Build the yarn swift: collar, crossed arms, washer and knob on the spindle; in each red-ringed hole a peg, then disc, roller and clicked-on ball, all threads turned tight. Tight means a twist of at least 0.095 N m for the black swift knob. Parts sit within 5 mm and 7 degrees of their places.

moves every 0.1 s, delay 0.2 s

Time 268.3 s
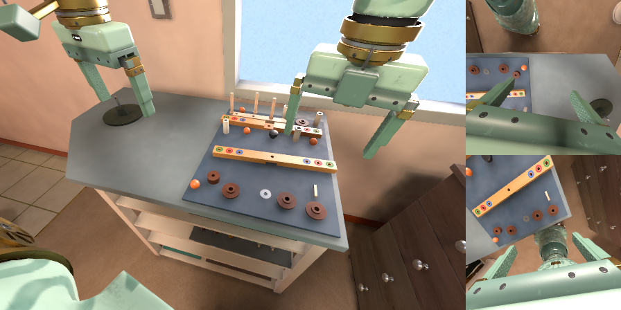C545 R534547308500600500588500453110e585497257 L446545330500600500412500547110e387491287 E528545

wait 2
R500500499 L500500501501500499500
L500500504503501498500
L501500507505501498500e497502498
R500499500 L501499510506501497500e497501496
L502499513508502495500e495503495
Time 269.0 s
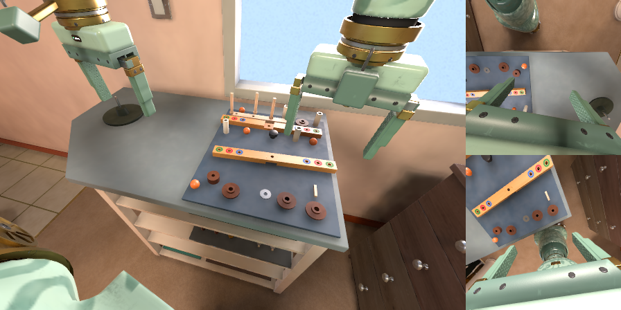C545 R534547308500600500588500453110e585497257 L447545331502600503412500548110e387492288 E528545

L502498516511503494500e492507495
L502497519513504494500e491509495
L503495522515505493500e490510495
L505493525517506492500e490511495
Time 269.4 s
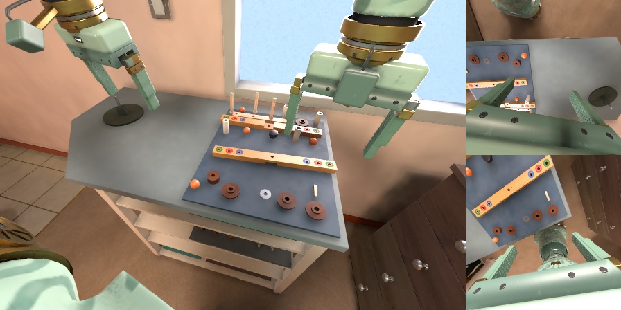C545 R534547308500600500588500453110e585497257 L448544337509598515414500551110e385494286 E528545

L506490528520507492500e488513494
L508486529522509492500e488515495
L509481530525511492500e488517495
L511476529528513492500e488518495
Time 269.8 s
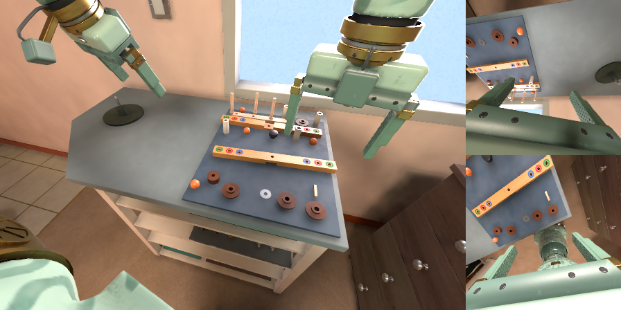C545 R534547308500600500588500453110e585497257 L450541348522590538419496558110e381498284 E528545

L514471527531514493500e488520496
L516465524533516494500e489521498
L519460519536518496500e490523499
L521455513538518497500e491523501
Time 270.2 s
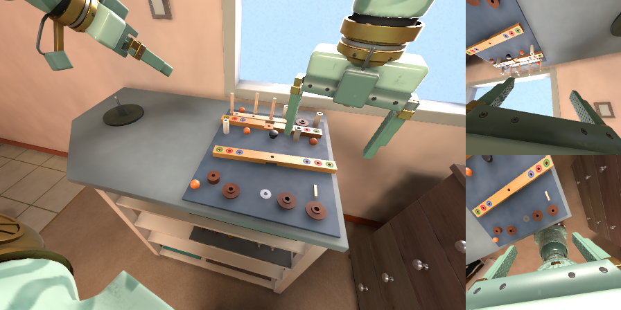C545 R534547308500600500588500453110e585497257 L456531360541566563430478568110e376505282 E528545

L522454504539518497500e493523502
L523457497539517498500e494523504
L522464492536516499500e495523506
L522473487533516499500e497523508
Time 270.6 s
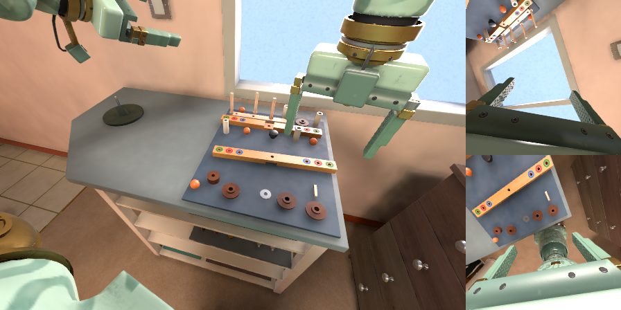C545 R534547308500600500588500453110e585497257 L464513364562525575446444563110e372514282 E528545

L523480482531516500500e499522509
L526486475529517501500e501520511
L528490469528519501500e502519512
L529492462528521501500
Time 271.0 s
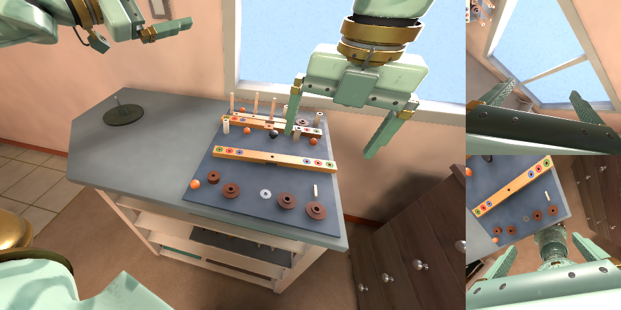C545 R534547308500600500588500453110e585497257 L474502357578491562458419542110e371523285 E528545

L528495456526523502500
L527498453524525503500e507512517
L524506452522526506500e507511517
L521515452521526510500e509510518
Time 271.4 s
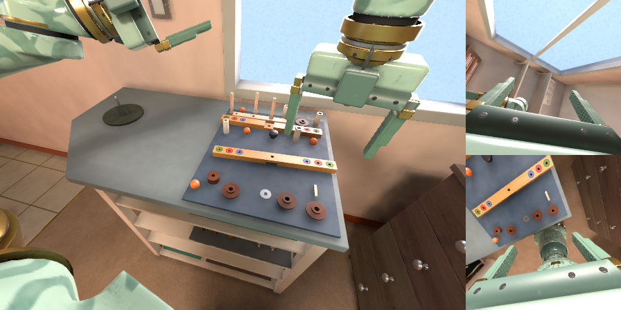C545 R534547308500600500588500453110e585497257 L486500341593475528470407519110e372531291 E528545

L517525455519525513500e510508518
L514534460518524517500e511507519
Re500499499 L510542466517522520500e512503518
L506549473517519524500e511501518
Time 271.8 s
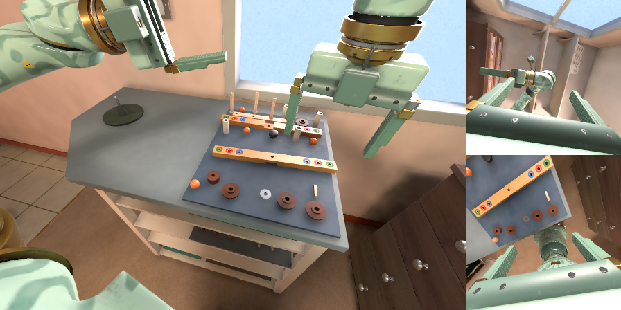C545 R534547308500600500588500453110e585497257 L494508321598488486487401498110e376535298 E528545

L501552481516516526500e513500518
L497553490515512528500e513497517
L492552498514509529500e513494515
L488548506514505530500e512492514
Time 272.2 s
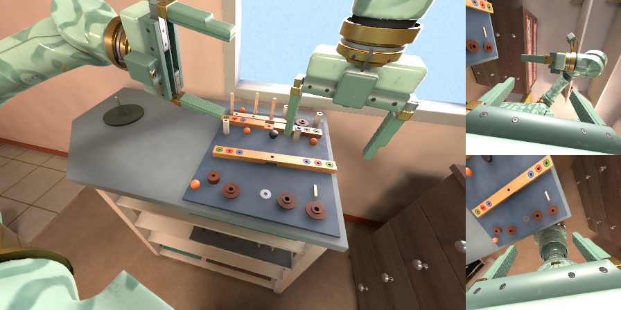C545 R534547308500600500588500453110e585497257 L496529311589527463518405474110e381536305 E528545

L485544512513502529500e513492513
L483538517513499528500e512492512
L481533521513497527500e512491511
L479527523512495526500e512490510
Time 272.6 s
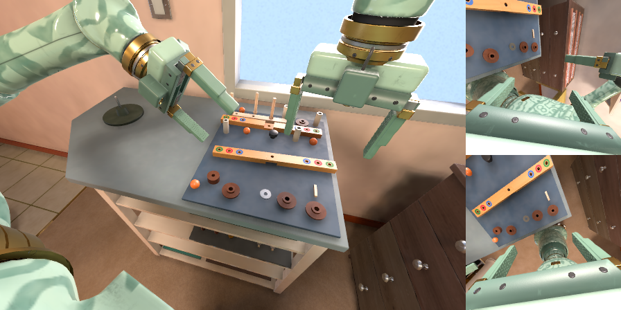C545 R534547308500600500588500453110e585497257 L491548315567566468551426455110e386533311 E528545

L479520524511493524500e511489509
L479514525511491522500e509490507
L481510524511490519500e509490507
L482506522510490517500e508490504
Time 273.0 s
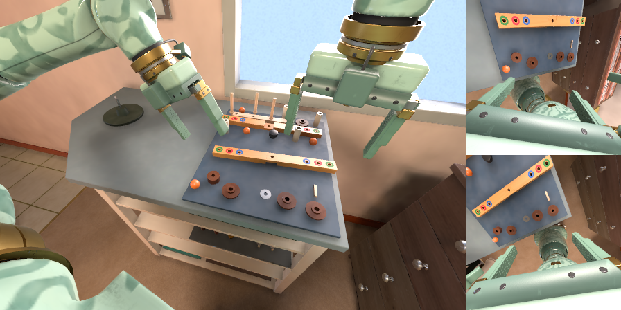C545 R534547308500600500588500453110e585497257 L483558324544588483574454451110e391529315 E528545

L483503519509491515500
L485500517509491513500
L487498515508492510500
L489498512506493508500
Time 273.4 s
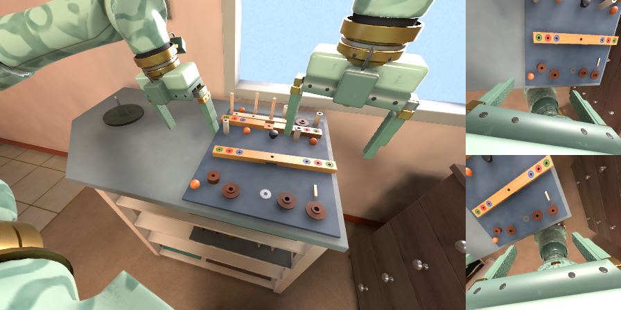C545 R534547308500600500588500453110e585497257 L475561335520598504589483459110e394525317 E528545

L491497510505494507500
L493498507504495505500
L495498505503496503500
L497499502502498502500
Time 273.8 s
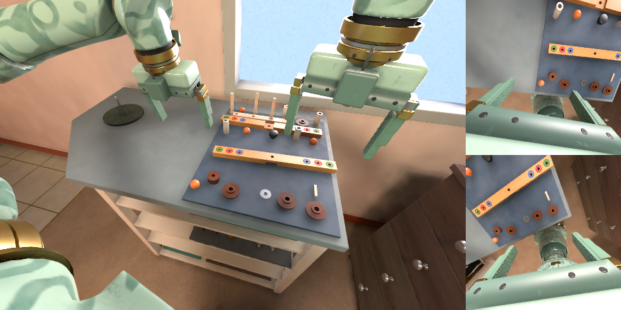C545 R534547308500600500588500453110e585497257 L471560340509599513594496466110e396523318 E528545

L499499500
hold
hold
hold
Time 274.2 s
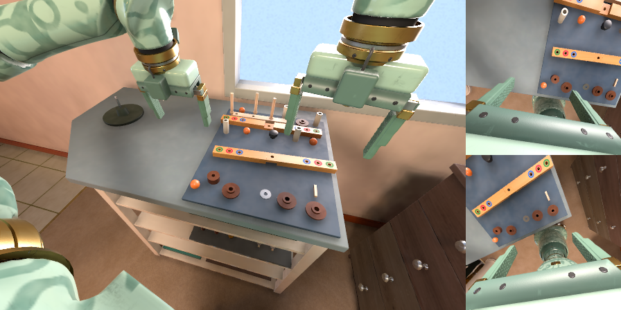C545 R534547308500600500588500453110e585497257 L469559341505599516595500469110e396522318 E528545

hold
hold
L500499499
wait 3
B501502499
B504507497
B509515494
B514523492
B518530489
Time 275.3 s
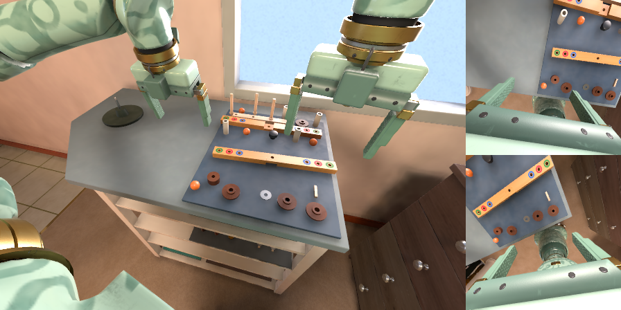C545 R534547309500600500588501453110e585497257 L469559341505598517595500469110e396522317 E528545

B520534487
B522537485
B524540485
B524541485
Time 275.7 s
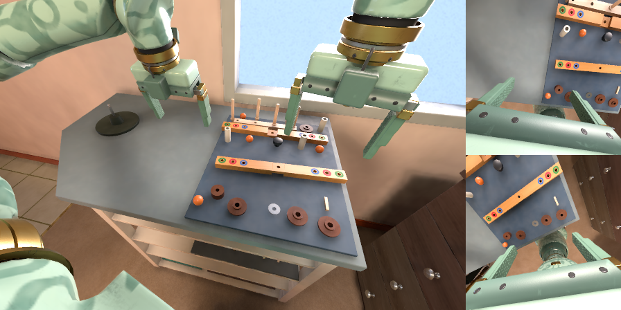C545 R534547308500600500588500453110e585497257 L469559341505599516595500469110e396522318 E528545

B524539485
B522536486
B519532487
B516527490
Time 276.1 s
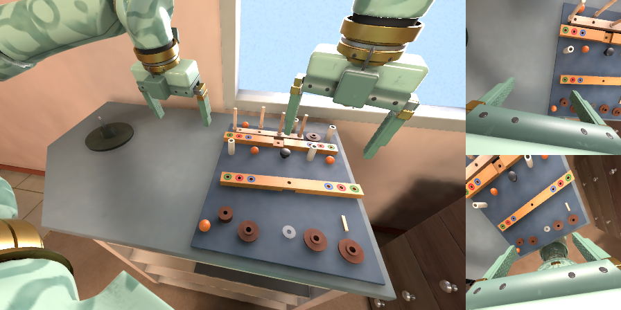C545 R534547308500600500588500453110e587497255 L469559341506599516595500469110e397522315 E528545

B513521492
B508514495
hold
hold
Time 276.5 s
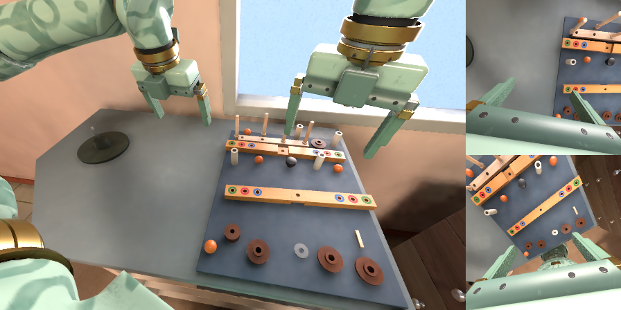C545 R534547308500600500588500453110e586497256 L469559341506599516595500469110e397522316 E528545

hold
hold
hold
hold
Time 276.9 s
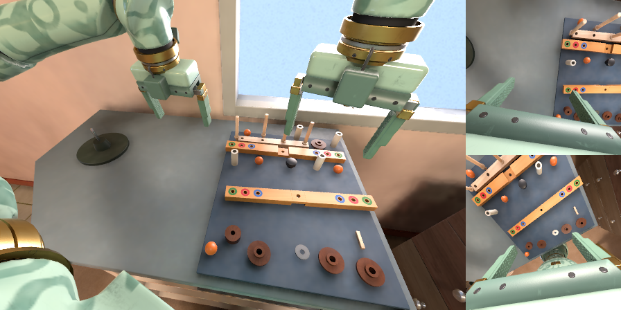C545 R534547308500600500588500453110e585497257 L469559341505598516595500469110e396522318 E528545

hold
E498502
E486513
E467529
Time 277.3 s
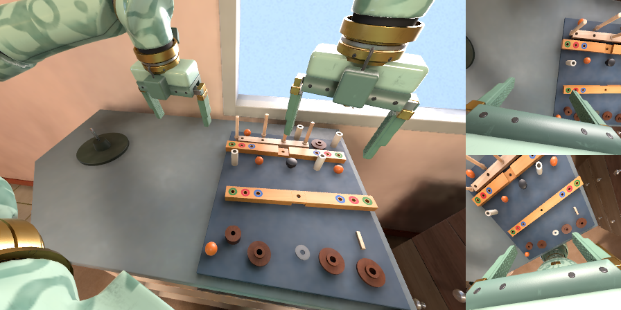C545 R534547308500600500588500453110e585497257 L469559341505599516595500469110e396522318 E528545

E456538
E462533
hold
hold
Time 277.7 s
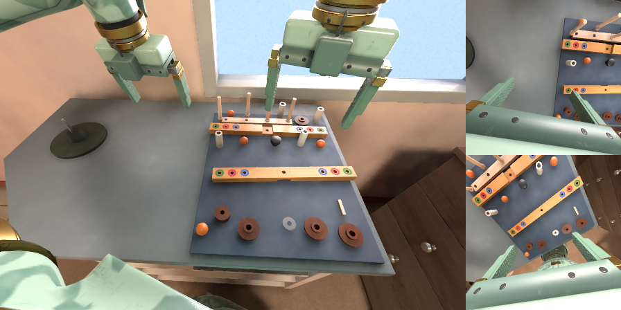C551 R524545314500600500593500465110e581495269 L456557338503599517598500482110e386520306 E521551

hold
hold
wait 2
R510500494500503500500 L508506496499504501460
R522500488500507500500 L517514492499508501460
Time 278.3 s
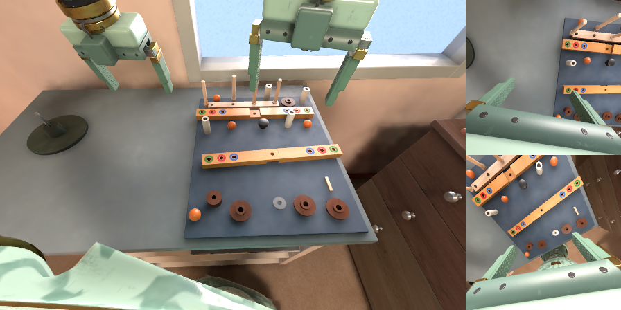C554 R520544316500600500595500470110e579494274 L450556337502599517599500487110e382519301 E518554

R536499482500512500500 L528523486498513502462
R545499478500516500500 L535529482497516502500
R550499475500517500500 L537533478496518502500
R551499474500517500500 L536534475496518502500
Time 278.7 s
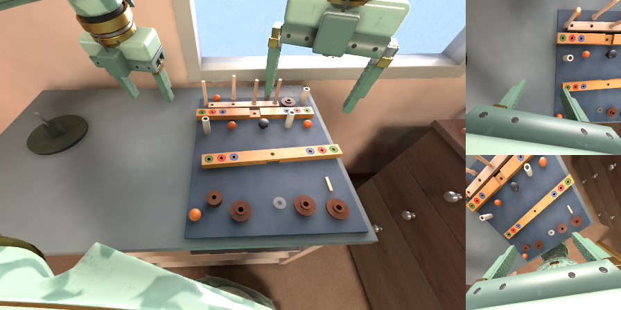C554 R528544312500600500592500461110e588494270 L456562334502599515597501477061e386520304 E518554

R551499473499517500500 L533533470497518503500
R552500473499518500500 L530532466497518503500
R552500473499518499500 L527531461497518502500
R552499473499518499500 L523530458496517501500
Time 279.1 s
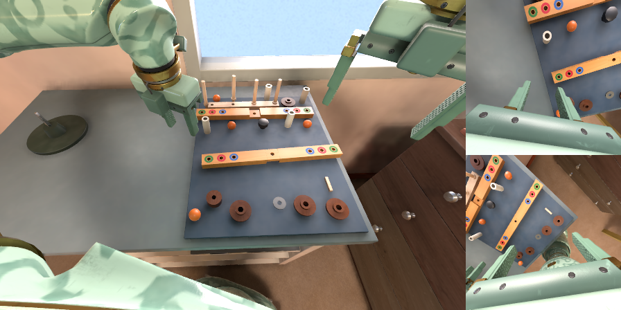C554 R546544303499600501582501442110e606496256 L470574325502600509589502455051e397523314 E518554

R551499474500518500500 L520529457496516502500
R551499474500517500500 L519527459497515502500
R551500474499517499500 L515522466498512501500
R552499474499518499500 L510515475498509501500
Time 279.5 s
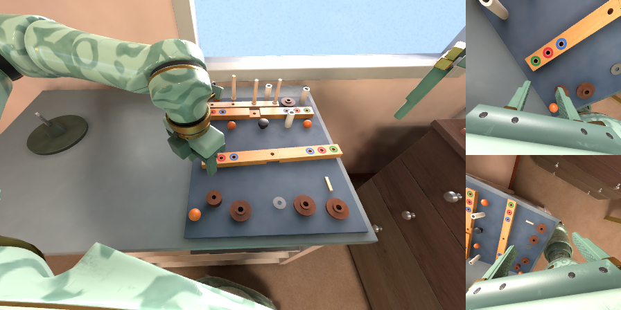C554 R571544291499600501562501421110e620501238 L481589306500600504573502432051e410529321 E518554

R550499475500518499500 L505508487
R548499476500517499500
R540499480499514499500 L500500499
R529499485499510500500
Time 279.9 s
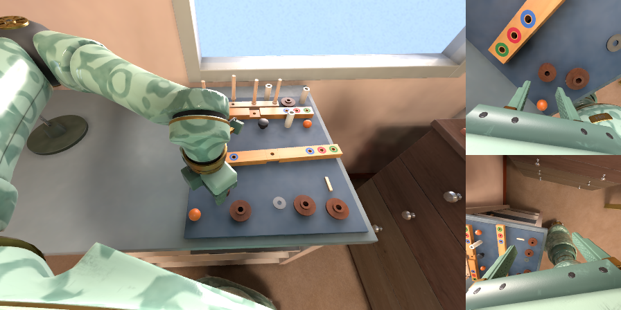C554 R592544281499600501540501408110e627508220 L486596295498600501563502422051e420533325 E518554

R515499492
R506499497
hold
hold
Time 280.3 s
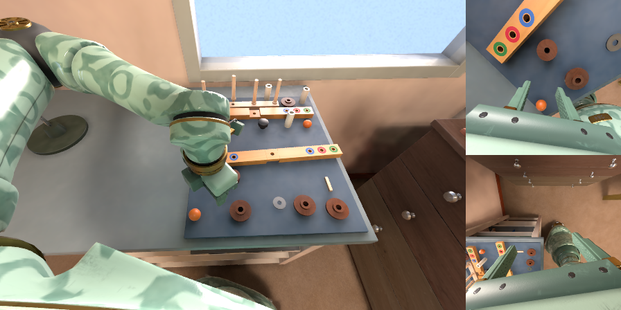C554 R605544274499600501526501403110e629514210 L486596295499600501563502422051e420533325 E518554

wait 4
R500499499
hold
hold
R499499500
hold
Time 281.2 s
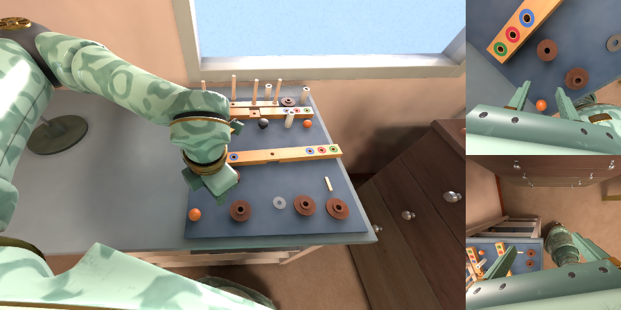C554 R605544274500600500526500403110e629514210 L486596295499600501563502423051e420533325 E518554

L504499504501499499500
L510497511503496496500
L518494519506493494500
L524492526508490492500
L524495526507490492500
L517503520505492493500
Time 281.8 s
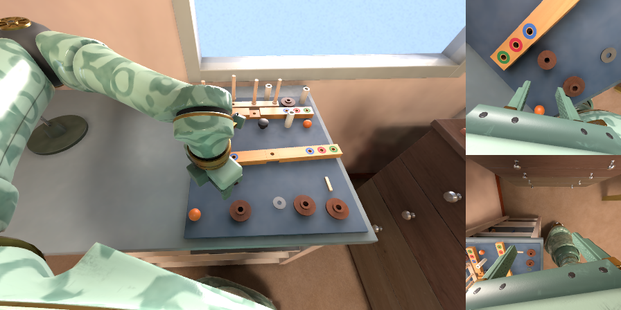C554 R605544274500600500526500403110e629513210 L490595300503600505567502426051e421533325 E518554

L509507511504495496500
L504504504
hold
L500500500
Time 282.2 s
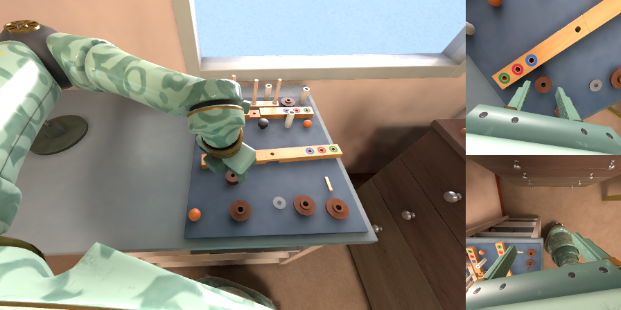C554 R605544274500600500526500403110e629513210 L497595308511599513575500434051e423534325 E518554

hold
hold
hold
hold
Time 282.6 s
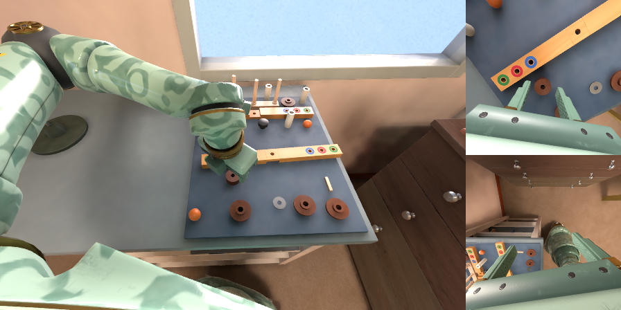C554 R605544274500600500526500403110e629513210 L498596308511598514576501435051e423535325 E518554

L500506500
L499512500
L499515500
L499514500
L500509500
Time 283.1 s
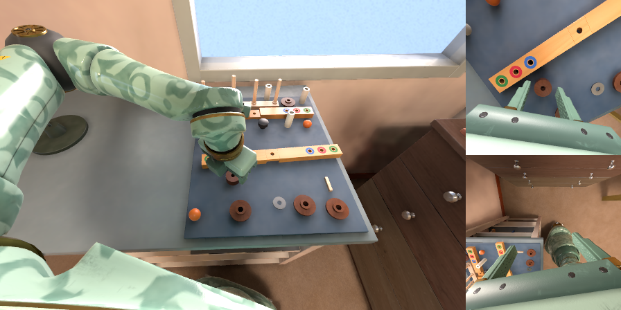C554 R605544274500600500526500403110e629514210 L498597308511598514576501435051e423536325 E518554

hold
hold
L499500499500500500472
hold
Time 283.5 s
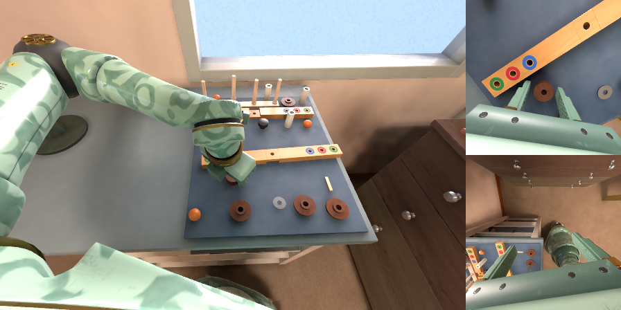C554 R605544274500600500526500403110e629513210 L498602308512598514576501435051e423539325 E518554

hold
hold
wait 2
L499488500e499489500
L496476501500499500500
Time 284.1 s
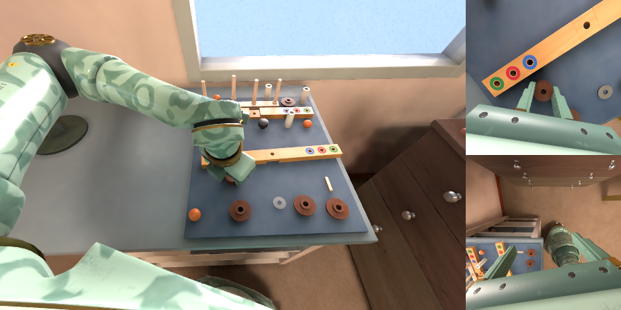C554 R605544274500600500526500403110e629514210 L498602308512598514576501435033e423539325 E518554

L482471509500496500500
L466475516499492500500
L453482522499490499500
L448489525500489500500
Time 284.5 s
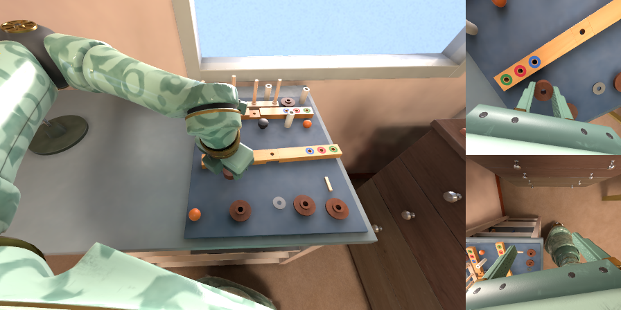C554 R605544274499600500526501403110e629514210 L495595310511598515577501436033e419533325 E518554

L447492525501488500500
L447493525500488501500
L447493524500488501500
L445493524500487500500
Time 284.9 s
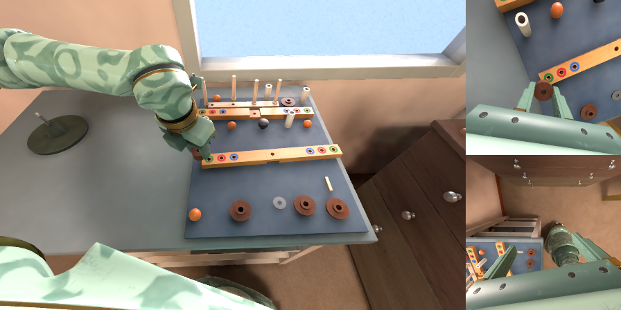C554 R605544274499600500526500403110e629514210 L475589320510598516586500449033e396531314 E518554

L445493522500487500500
L444493521501487501500
L444493519501487501500
L443493518500487501500
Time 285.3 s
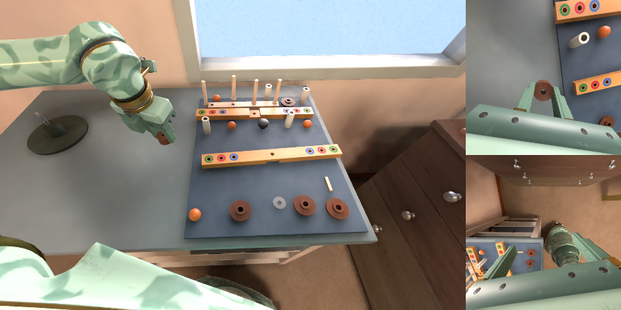C554 R605544274499600500526501403110e629514210 L455587329507598517593499463033e379532299 E518554

L443493516500487500500
L442493515500487500500
L442493513501487501500
L443493511500487501500
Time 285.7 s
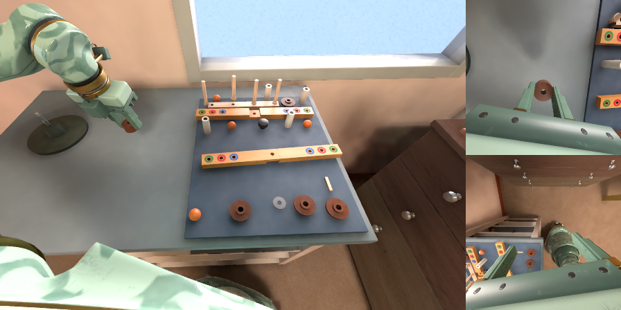C554 R605544274499600500526500403110e629514210 L429584338504598518599500483033e369533284 E518554

L442493510500486501500
L441493509500486501500e493505481
Re501502501 L441492507500486501500e495507484
L441492506500486501500
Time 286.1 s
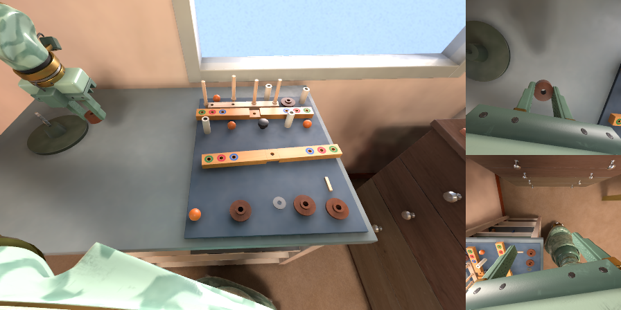C554 R605544274500600500526501403110e629514210 L405581343500598518600499503033e364535273 E518554

L442492505501486501500
L444495504500487501500
L458500504500490501500
L473506503500493501500
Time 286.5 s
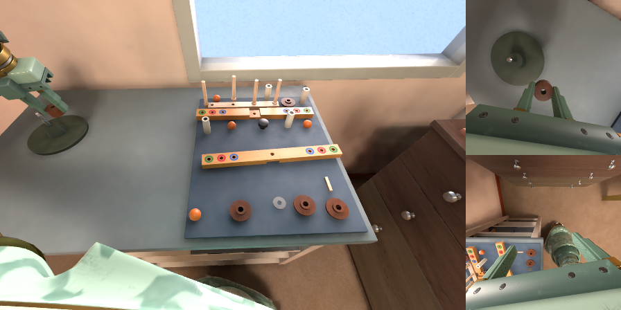C554 R605544275500600500526500403110e630514211 L381577346496598518597500523033e363537267 E518554

L487506501
hold
hold
hold
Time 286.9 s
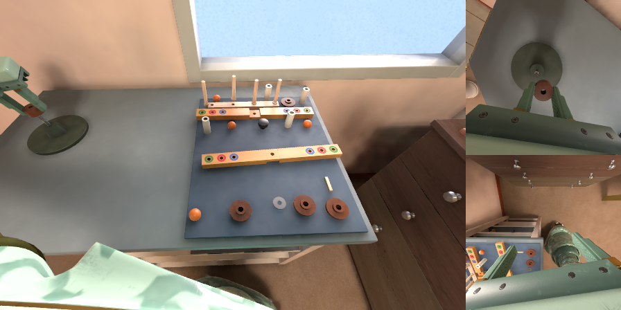C554 R605544274500600500526500403110e630514211 L368579347494598517594500533033e362537265 E518554

hold
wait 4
L491500505
L483502511
L483506511
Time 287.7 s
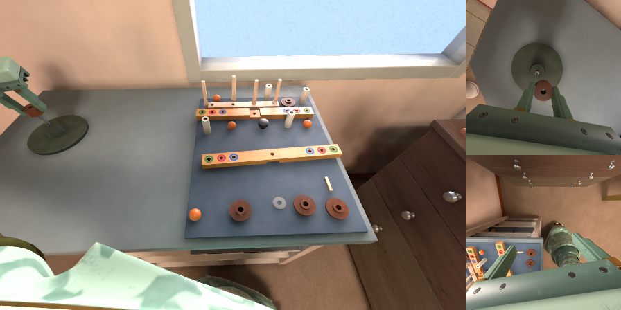C554 R605544275500600500526500403110e630514211 L368579347494598517595500533033e362537265 E518554

L489508507
L494505502
L498502500
hold
